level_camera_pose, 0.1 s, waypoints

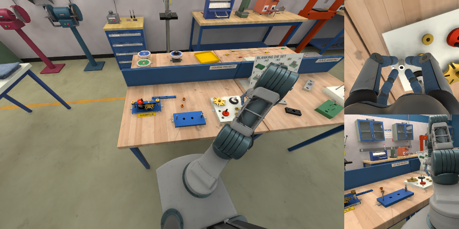R 537 627 546, 0 100 0, -58 0 81, 32, tips 0 -26 157, 26 0 157, 0 25 158, -26 0 157. Base. Camera 683, 0 80 60, 100 0 0
R634657386500600500442500581032t500500500i500500500m500500500r500500500 B500500500

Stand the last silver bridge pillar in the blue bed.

R634657387500600500442500581026t500505500i495500500m500495500r504500500
